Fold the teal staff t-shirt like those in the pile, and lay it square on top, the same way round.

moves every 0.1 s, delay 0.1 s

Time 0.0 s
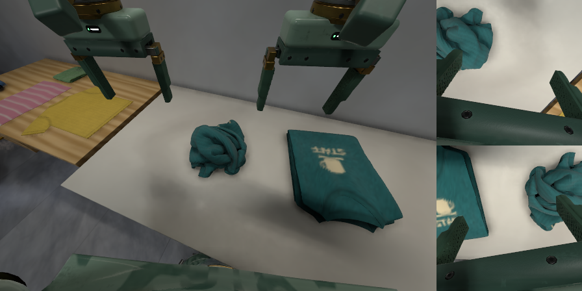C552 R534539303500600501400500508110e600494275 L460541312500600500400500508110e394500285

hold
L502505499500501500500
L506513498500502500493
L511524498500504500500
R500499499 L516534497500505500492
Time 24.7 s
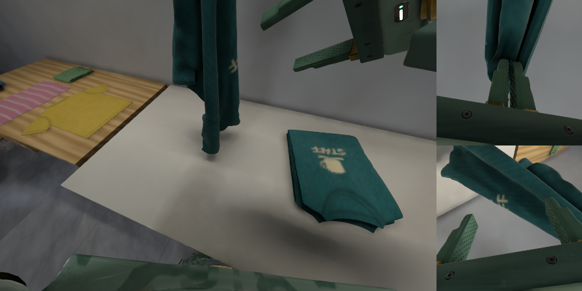C552 R524516312441555559426434488085e622511263 L492433346559543569424499565005e441473279

R500474506492510513500
R500474505491508513500
R500474505490506513500
R499472506490506514500
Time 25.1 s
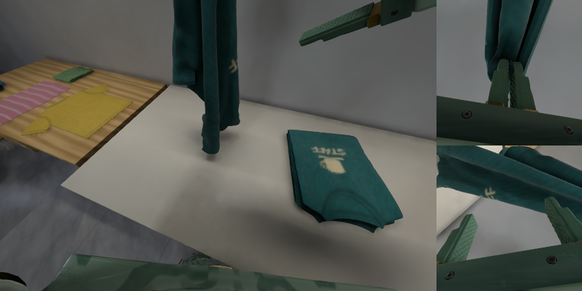C552 R524505315439552560439421507085e620509264 L492433346559543569424499565005e441473279

R498472507490506514500
R498472507490505513500
R498472507490505513500
R498472508490506514500
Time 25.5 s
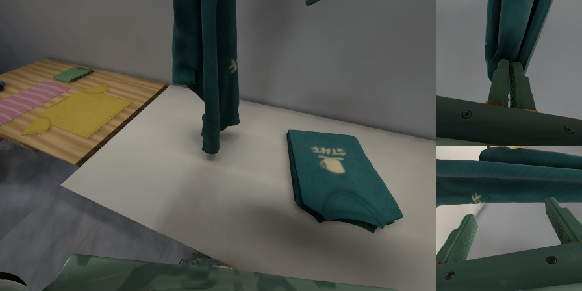C552 R523493318434548557458413525085e617506267 L492433346559543569424499565005e441473279

R498472509490506514500
R498473509490505513500
R498474509490505513500
R498474509490506514500
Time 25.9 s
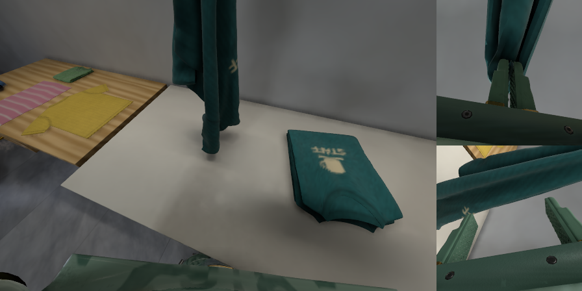C552 R523481321429544555478412542085e613503270 L492433346559543569424499565005e441473279

R497475509490506514500
R497477508490506514500
R497479508490505514500
R496480508490504513500
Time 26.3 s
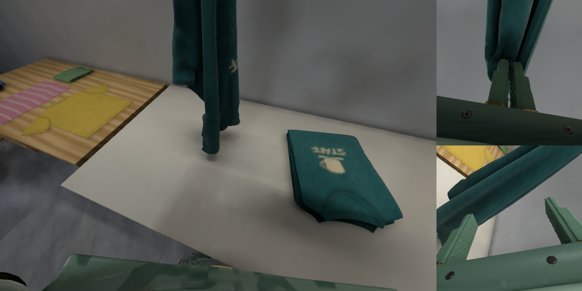C552 R522470325425538555500418557085e609501273 L492433346559543569424499565005e441473278

R496481508489503513500
R495482507488501513500
R494482508488501513500
R493483508488501512500
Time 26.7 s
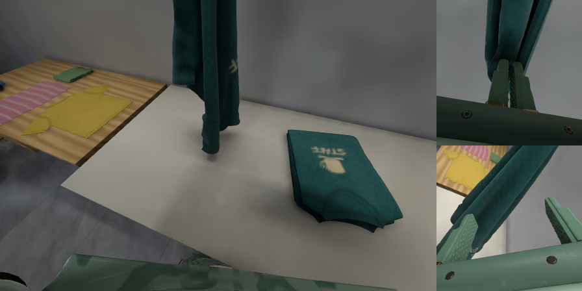C552 R520462329421532552518431570085e604499276 L492433346559543569424499565005e441473279

R492483507488501513500
R492483508488502513500
R492484508488502513500
R490484508488501513500
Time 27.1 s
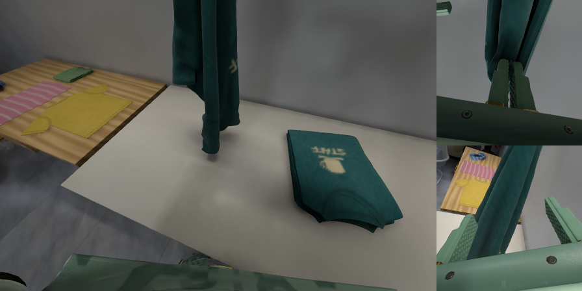C552 R517455333416526547530450581085e598497279 L492433346559543569424499565005e441473279

R490485508488501513500
R490486508488501513500
R489487508488501513500
R489488508488502513500
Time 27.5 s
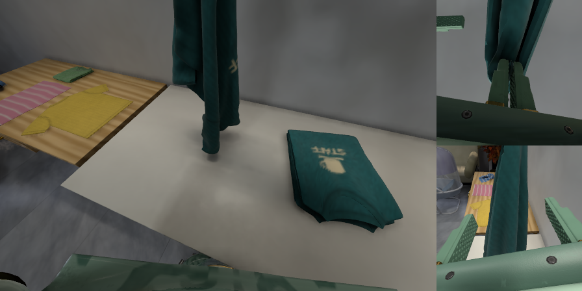C552 R512449337412518544539473588085e592496282 L492433346559543569424499565005e441473278

R489488508488502513500
R491490506491501510500
R493494504493500507500
R497497502496500504500
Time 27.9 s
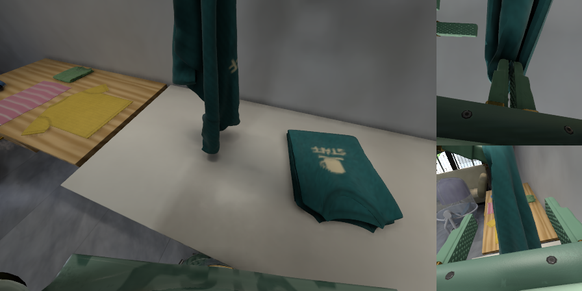C552 R508444340410511543543496590085e587496284 L492433346559543569424499565005e441473278

hold
hold
hold
hold
hold
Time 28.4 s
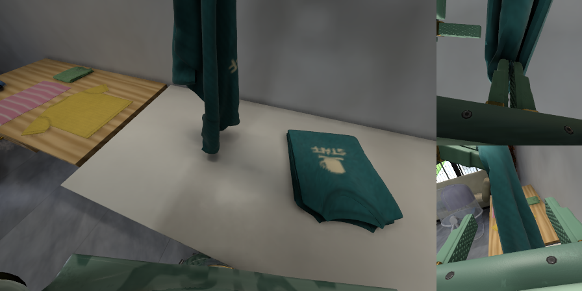C552 R507443341410509543543501590085e586496285 L492433346559543569424499565005e441473278

hold
R499499498
hold
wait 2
R493499503
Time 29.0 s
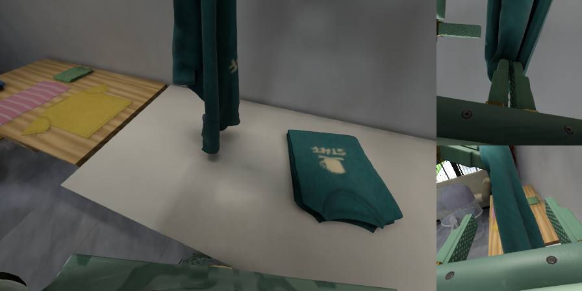C552 R507443341410509543543501590085e586496285 L492433346559543569424499565005e441473278

R485498507501500501497
R475497511
R469497514501501501500
R467496515501501502500
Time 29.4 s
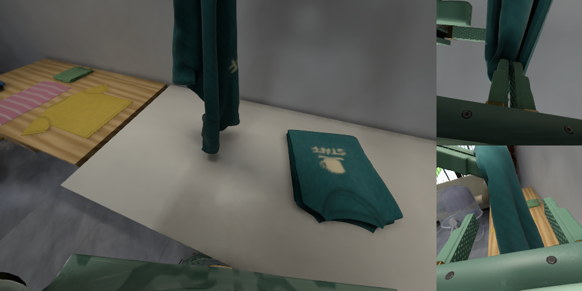C552 R499443345410508543543500590082e580495286 L492433346559543569424499565005e441473278

R468496514
R474497511
R481497508501501501497
R490497504
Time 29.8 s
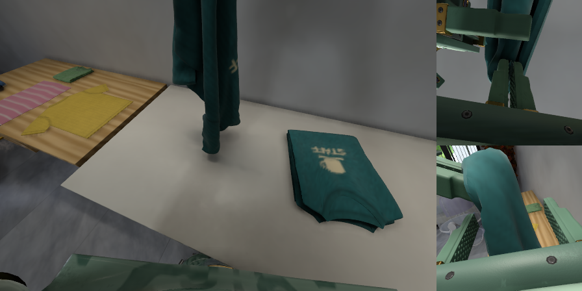C552 R487442350410506543543501590081e566492287 L492433346559543569424500565005e441473278

hold
hold
R501500499500500500460
R500500499500500500460
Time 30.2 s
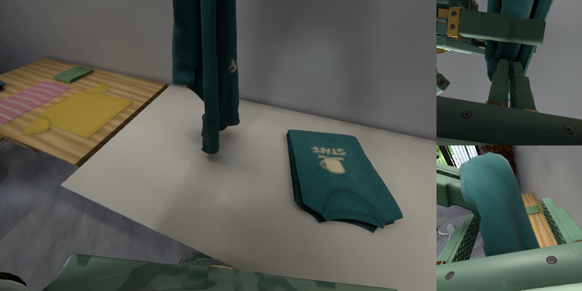C552 R485441351410505544544500590065e562491287 L492433346559543569424499565005e441473278

R500499499500500500460
R500499499500500500490
R500499499500500500490
R500499499500500500490
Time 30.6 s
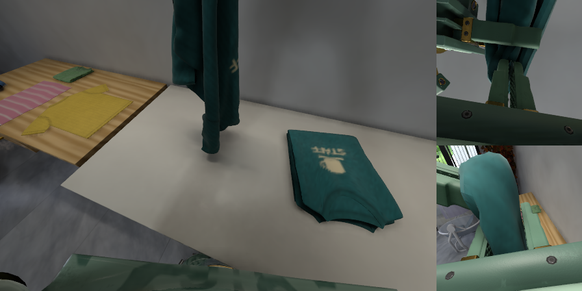C552 R485441351410505544544500590029e562491287 L492433346559543569424499565005e441473278

R500499499500500500490
R500500499500500500490
R500500499500500500491
R500500499500500500495
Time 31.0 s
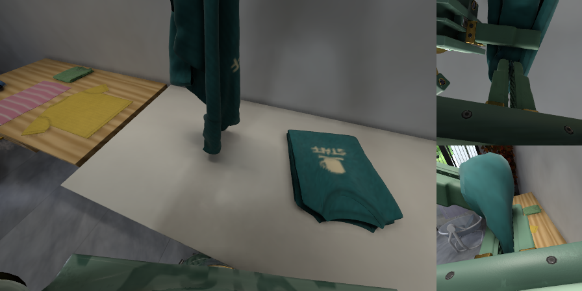C552 R485441351410506544544500590009e562491287 L492433346559543569424499565005e441473278

R500499499
hold
hold
hold
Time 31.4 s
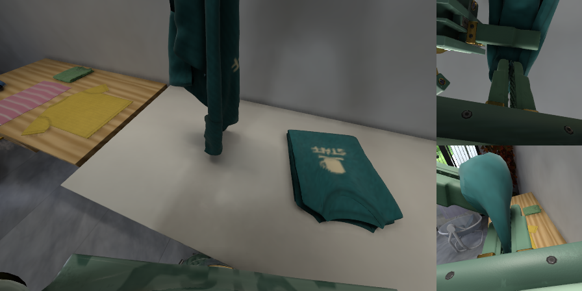C552 R485441351410506544544500590006e562491287 L492433346559543569424499565005e441473278

hold
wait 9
L500499499500501499520
hold
L500499499500500500500
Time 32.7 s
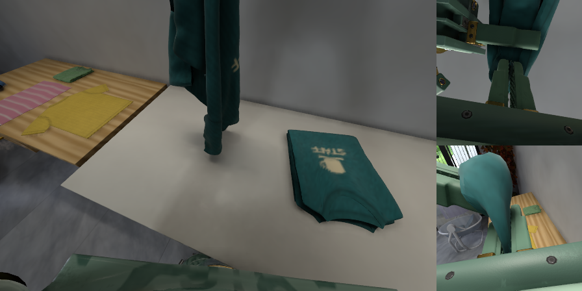C552 R485441351410506544544500590006e562491287 L492433346559543568424500565010e441473279

hold
L498497495
L493492489
L485486481
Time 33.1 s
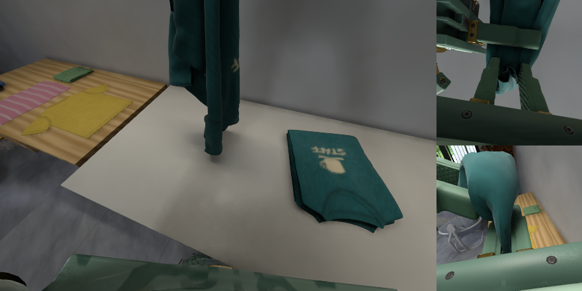C552 R485441351410505544544500590006e562491287 L492432346559543568424500565025e441472278

L478483472
L473490472501501499509
L471504480501504499500
L471520489501505498507
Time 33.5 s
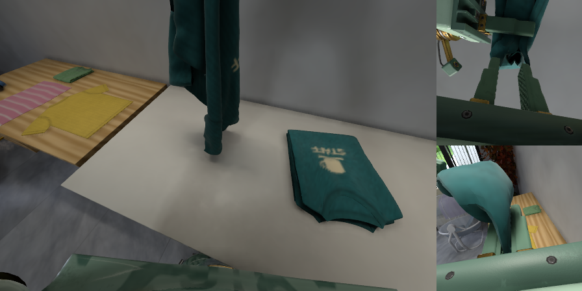C552 R485441351410505543544500590006e562491287 L483427336560542569425500566034e433471276

L475532492501505498500
L480540493501505499506
L484542494501505499500
L486543495501505499505
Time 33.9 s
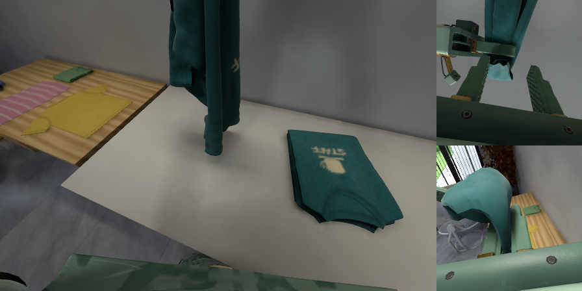C552 R485441351410506544544500590006e563491287 L472439332565538566429500570047e412485285

L486544497500505499500
L487545498500505499507
L488545498501505499500
L489545498501505499500
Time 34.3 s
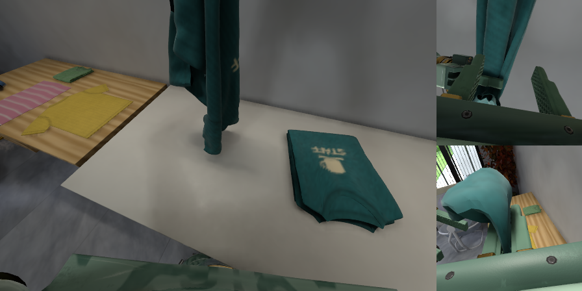C552 R485441351410506544544500590006e562491287 L466458330570535562433500575059e396503289

L490545498501505499500
L490544499501506498504
L490544500501506498500
L491545500501506498500
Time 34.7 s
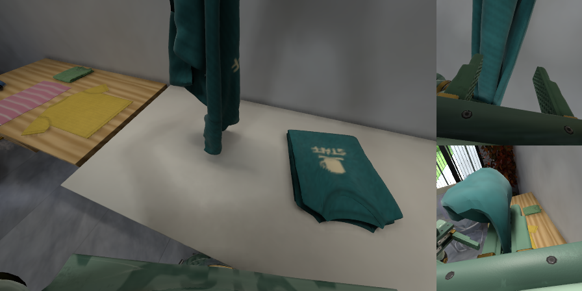C552 R485441351410506544544500590006e562491287 L461477330575532558439500579063e384522286

L492544499502506497500
L492544499502506497503
L492545500501506498500
L493545500501506498500
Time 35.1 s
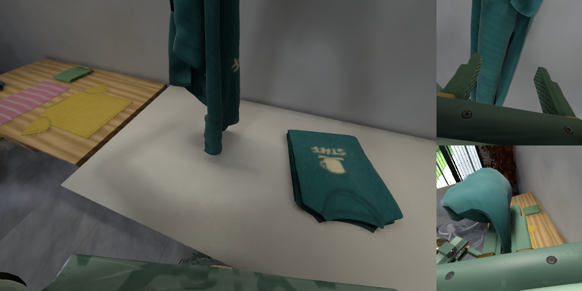C552 R485441351410506544544500590006e562491287 L457496330581526552446500584066e376539277

L494545500502506498500
L495545501502506497503
L496545501501506497500e500534481
L498542501501505498500
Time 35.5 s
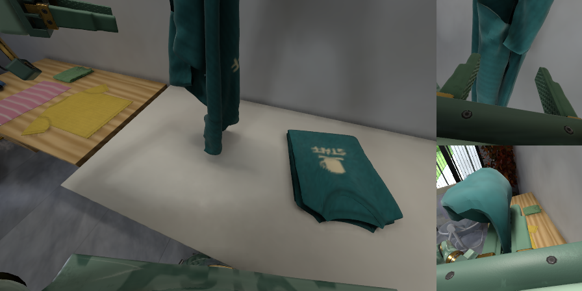C552 R485441351410506543544500590006e562491287 L454516331586521546453500588069e371553266

L499534501501504499500
L500523501500503499500
L500510500
hold
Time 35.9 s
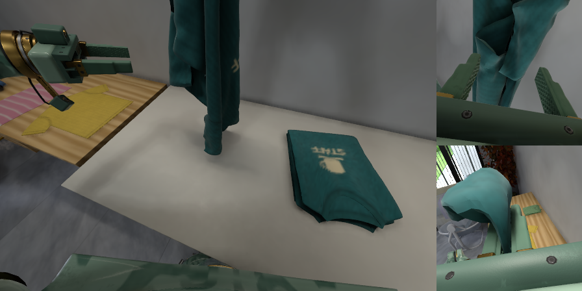C552 R485442351410506544544500590006e563491287 L453530332590518541459500591069e373565261

L500500499
hold
L500499499500500500497
L504497500500501500500
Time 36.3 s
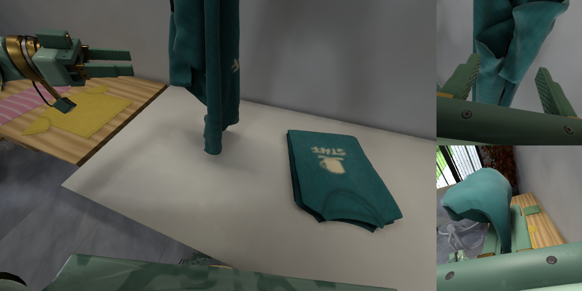C552 R485441351410506544544500590006e563491287 L453531332590518540459500591067e373565261

L510495502500503500493
L516492504500506500500
L521489506500508500492
L525487507500510500500
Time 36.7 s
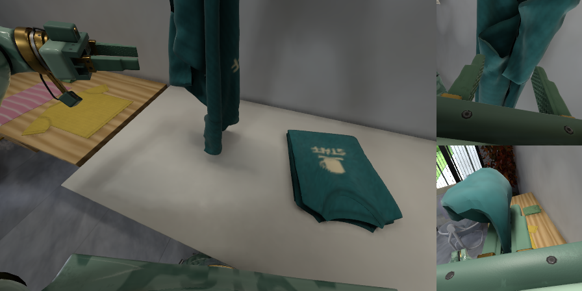C552 R485441351410506544544500590006e563491287 L458529333592518534465500594051e375565266

L526487506500510500497
L523488505500508500500
L517491504500506500500
L509494502501504500500
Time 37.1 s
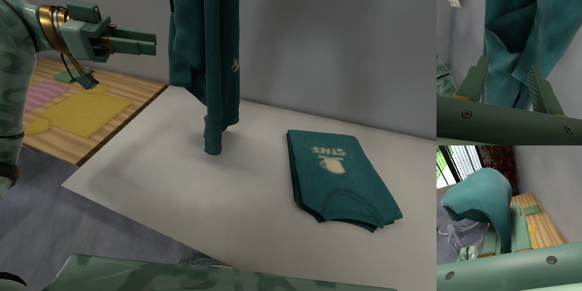C552 R485441351410506544544500590006e563491287 L469524336596518521478500598048e383562279

L504497500
hold
hold
L501500500
L510501501
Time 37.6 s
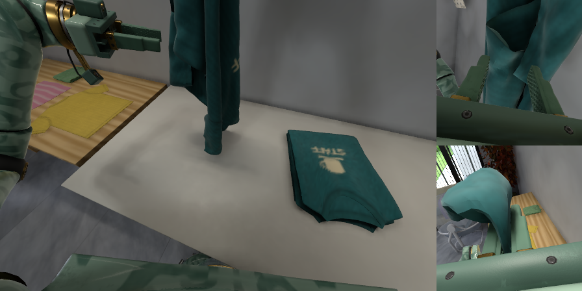C552 R485441351410506544544500590006e563491287 L470523336597518519481500598048e386562283

L520502503500500500497
L525503504
L524503504
L514501502
